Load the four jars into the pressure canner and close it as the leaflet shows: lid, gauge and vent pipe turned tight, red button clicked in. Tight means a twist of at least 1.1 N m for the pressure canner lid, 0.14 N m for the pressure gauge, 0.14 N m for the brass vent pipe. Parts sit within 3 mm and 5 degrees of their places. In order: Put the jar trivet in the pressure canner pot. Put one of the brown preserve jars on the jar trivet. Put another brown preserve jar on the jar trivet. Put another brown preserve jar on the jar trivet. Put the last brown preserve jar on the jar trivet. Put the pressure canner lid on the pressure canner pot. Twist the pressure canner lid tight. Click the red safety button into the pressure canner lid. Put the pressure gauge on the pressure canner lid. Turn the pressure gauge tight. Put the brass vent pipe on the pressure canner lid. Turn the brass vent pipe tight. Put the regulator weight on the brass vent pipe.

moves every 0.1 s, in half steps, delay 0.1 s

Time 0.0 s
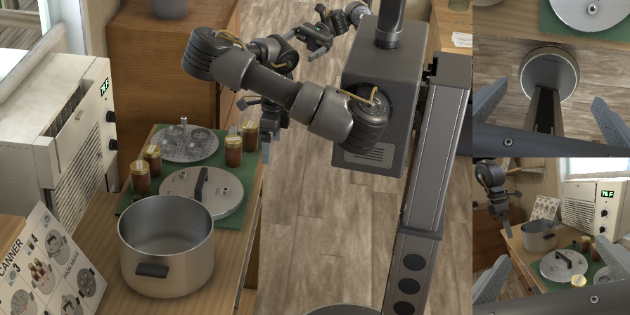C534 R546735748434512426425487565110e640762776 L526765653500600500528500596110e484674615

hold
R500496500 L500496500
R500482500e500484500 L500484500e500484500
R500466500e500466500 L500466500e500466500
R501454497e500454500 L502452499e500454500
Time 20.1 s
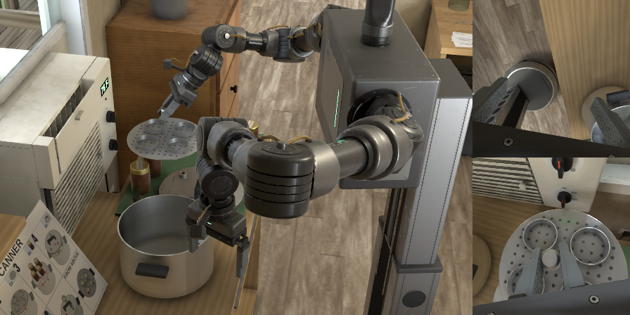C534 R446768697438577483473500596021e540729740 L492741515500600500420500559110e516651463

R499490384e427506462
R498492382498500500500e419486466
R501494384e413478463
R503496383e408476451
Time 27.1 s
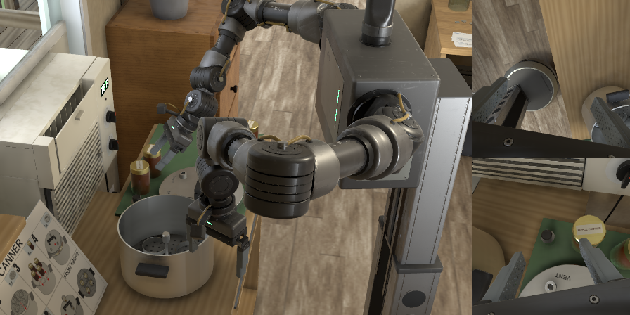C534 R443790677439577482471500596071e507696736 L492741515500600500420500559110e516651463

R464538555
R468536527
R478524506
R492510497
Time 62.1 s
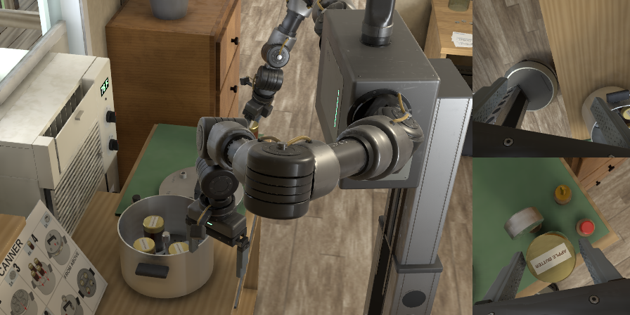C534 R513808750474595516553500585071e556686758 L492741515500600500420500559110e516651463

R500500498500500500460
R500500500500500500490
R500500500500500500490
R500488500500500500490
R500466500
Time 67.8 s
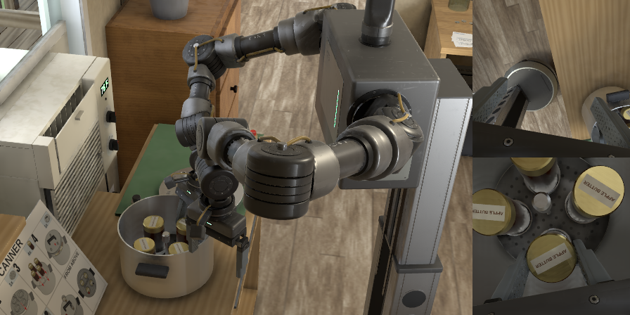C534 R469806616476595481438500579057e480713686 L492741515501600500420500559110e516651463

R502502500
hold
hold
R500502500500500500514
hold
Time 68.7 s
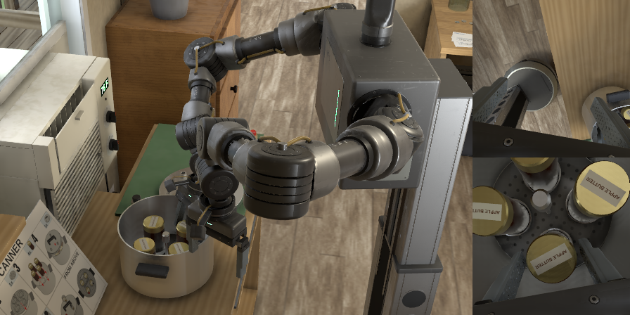C534 R469807616476595481438500579071e480714686 L492741515501600500420500559110e516651463

R500436500
R500412500
R503406516502496498500
R505416542508488497500e486424531
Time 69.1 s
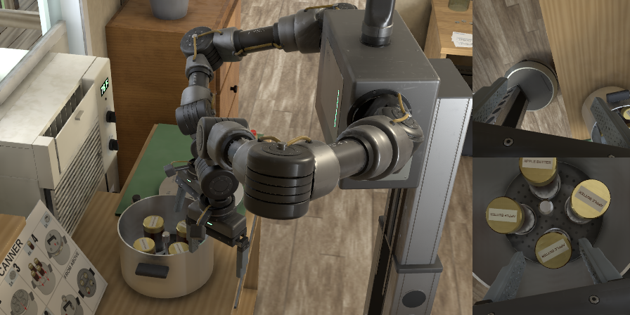C534 R469793616475595481438500579071e478707687 L492741515501600500420500559110e516651463

R506444572512478497477
R508476596516470495500
R511500611515466493500
R513510613515466493500
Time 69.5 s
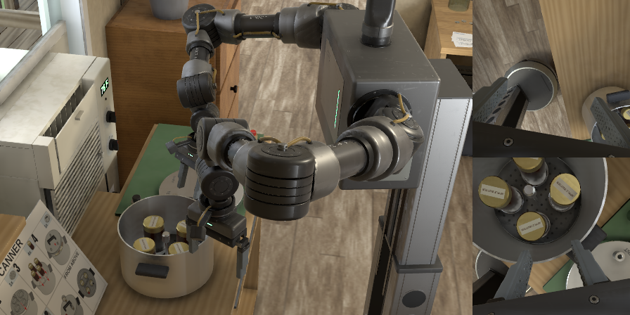C534 R471784632481597485426495567048e478695697 L492741515501600500420500559110e516651463

R513514611515466493500
R513518609515464491500
R511520609513464491500e542486569
R513526609511464491500
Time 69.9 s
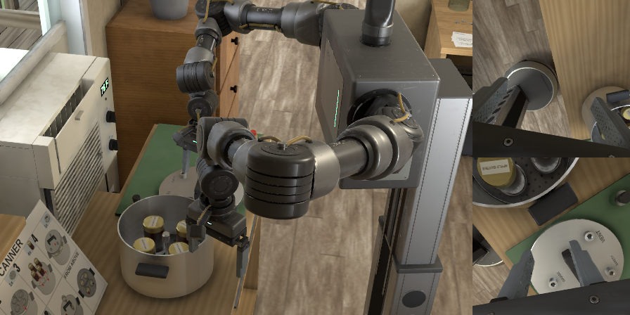C534 R473787655490599492411494545048e486692714 L492741515500600500420500559110e516651463

R511532607511466491500
R510542602511468489500
R509554584509472491500
R507570558505480494500
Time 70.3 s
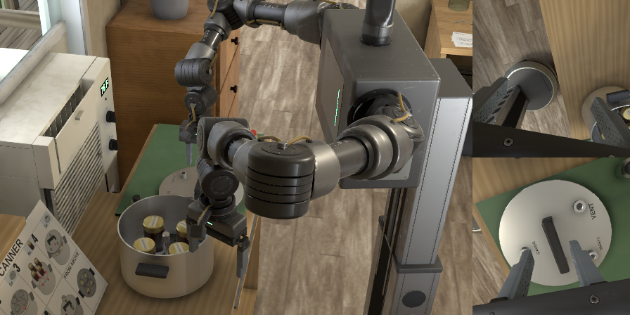C534 R475795677498600498402498522048e495692725 L492741515500600500420500559110e516651463

R505570534504488498500
R501558516502494500500
R500534504
R500514500
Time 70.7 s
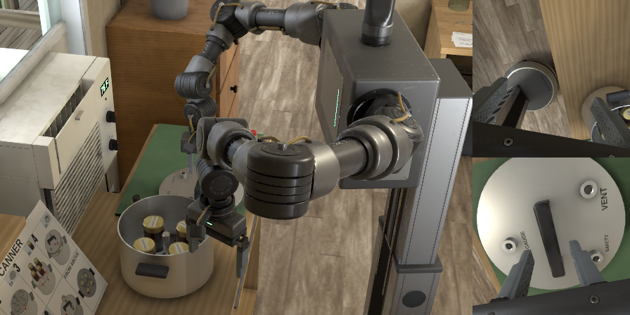C534 R476809684500600500401500514048e498700726 L492741515501600500420500559110e516651463

R500502500
hold
hold
R502516498
R502534500
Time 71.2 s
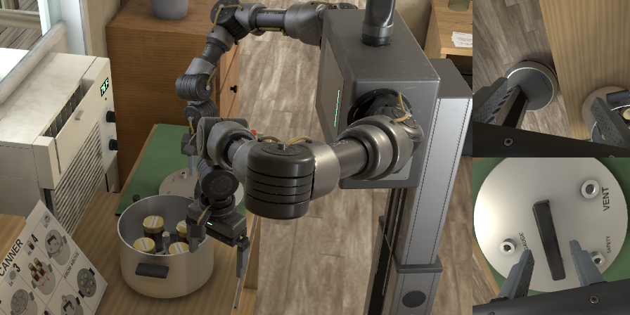C534 R476809684500600500401500514048e498700726 L492741515500600500420500559110e515651463

R500542500
R498538500e493518485
R500530500500500500500
R500520500500500500460
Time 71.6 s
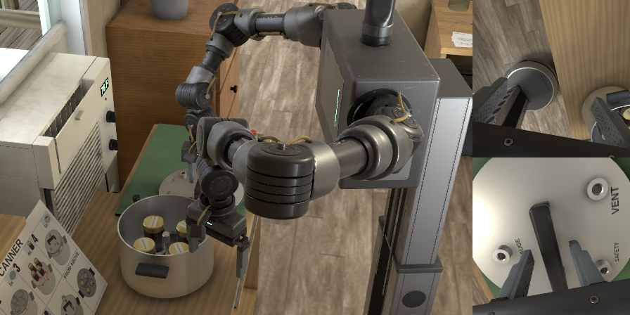C534 R476817683500600500401500514048e497704723 L492741515500600500420500559110e516651463

R502510500500500500460
R502504500500500500460
hold
R500500500500500500468
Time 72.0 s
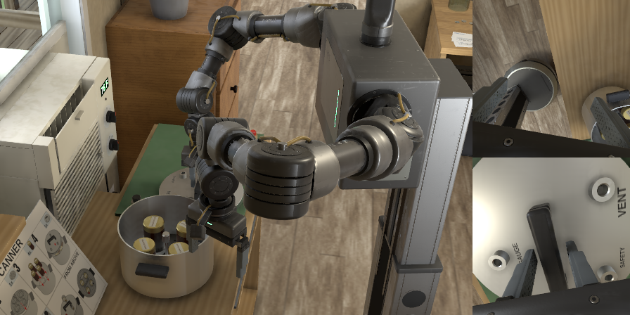C534 R476819683500600500401500514032e496706722 L492741515500600500420500559110e516651463

hold
R500496500
R500476500500502500500
R500448500500508500500
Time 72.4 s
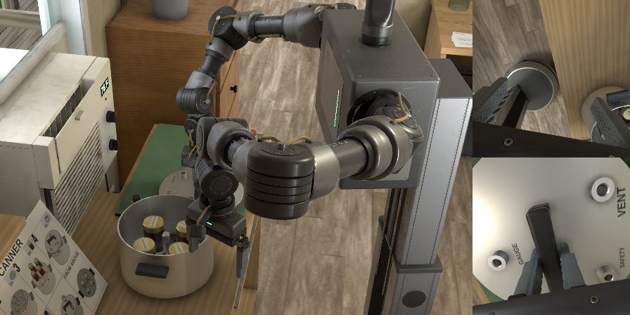C534 R477818684500600500401500515022e497705723 L492741515501600500420500559110e516651463

R498418498500526500500
R500394498500544500500
R500388498500554500500
R500390496500558502500
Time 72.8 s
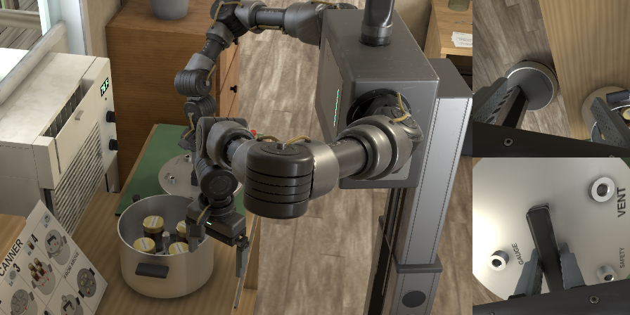C534 R476802684500600500407500537022e498698727 L492741515501600500420500559110e516651463

R497402488500558500500
R492414477500558500500
R486438451500558500500e470470472
R480462427500558502500e454488450
